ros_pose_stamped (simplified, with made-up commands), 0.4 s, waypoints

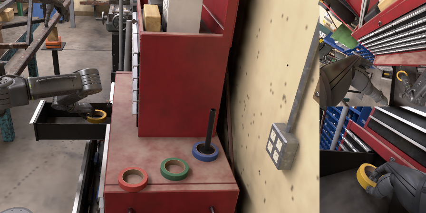R 508 -107 68, 29 5 -96, 90 -36 25, 13, tips 13 27 103, 20 52 105, 6 53 104, -8 35 47, -18 35 43. L 405 -74 567, 0 0 -100, -100 0 0, 81, tips 13 10 103, 18 -89 104, 3 -90 105, -11 -90 102, -24 -88 86. Camera -354 -1263 955, 68 54 -50, 65 -76 5
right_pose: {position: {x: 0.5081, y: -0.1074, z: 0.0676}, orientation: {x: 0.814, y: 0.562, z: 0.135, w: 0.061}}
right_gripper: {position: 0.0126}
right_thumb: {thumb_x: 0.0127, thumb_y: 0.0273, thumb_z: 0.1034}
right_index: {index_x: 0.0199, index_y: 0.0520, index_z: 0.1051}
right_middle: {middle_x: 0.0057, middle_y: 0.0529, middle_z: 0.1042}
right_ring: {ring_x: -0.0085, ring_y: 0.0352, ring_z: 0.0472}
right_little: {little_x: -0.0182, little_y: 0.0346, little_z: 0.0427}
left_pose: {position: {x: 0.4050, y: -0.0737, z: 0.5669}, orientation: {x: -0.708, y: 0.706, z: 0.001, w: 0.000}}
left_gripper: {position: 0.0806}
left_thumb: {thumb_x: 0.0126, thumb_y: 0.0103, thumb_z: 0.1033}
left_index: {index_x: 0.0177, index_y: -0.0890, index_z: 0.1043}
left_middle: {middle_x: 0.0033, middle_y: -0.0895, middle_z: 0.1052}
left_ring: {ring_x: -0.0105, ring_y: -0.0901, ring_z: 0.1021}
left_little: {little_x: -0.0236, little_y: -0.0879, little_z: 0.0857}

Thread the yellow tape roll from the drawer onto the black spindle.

right_pose: {position: {x: 0.4816, y: -0.0863, z: 0.1743}, orientation: {x: 0.757, y: 0.646, z: 0.097, w: 0.019}}
right_gripper: {position: 0.0000}
right_thumb: {thumb_x: 0.0147, thumb_y: 0.0422, thumb_z: 0.0984}
right_index: {index_x: 0.0189, index_y: 0.0430, index_z: 0.1021}
right_middle: {middle_x: 0.0053, middle_y: 0.0463, middle_z: 0.1016}
right_ring: {ring_x: -0.0087, ring_y: 0.0356, ring_z: 0.0468}
right_little: {little_x: -0.0182, little_y: 0.0355, little_z: 0.0428}
left_pose: {position: {x: 0.4049, y: -0.0720, z: 0.5669}, orientation: {x: -0.708, y: 0.707, z: 0.001, w: 0.000}}
